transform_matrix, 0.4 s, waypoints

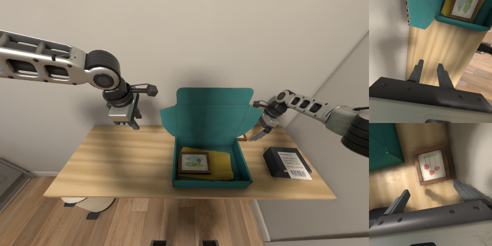R 558 -353 64, 4 35 -94, 100 -3 3, 110. L 436 170 241, 26 0 -97, -97 0 -26, 35. Base. Head 0 45. Camera 121 0 548, 71 0 -71, 0 -100 0
right matrix: 0.013 0.999 0.037 0.558 0.935 -0.026 0.353 -0.353 0.353 0.030 -0.935 0.064; gripper: 0.110
left matrix: 0.002 -0.965 0.260 0.436 -1.000 -0.002 0.002 0.170 -0.001 -0.260 -0.965 0.241; gripper: 0.035
base: 0.000 0.000 0.000
head: 0.000 0.785

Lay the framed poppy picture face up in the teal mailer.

right matrix: 0.010 0.999 0.045 0.567 0.932 -0.026 0.361 -0.340 0.362 0.039 -0.932 0.049
left matrix: 0.002 -0.966 0.260 0.436 -1.000 -0.002 0.002 0.170 -0.001 -0.260 -0.966 0.241
head: 0.002 0.784
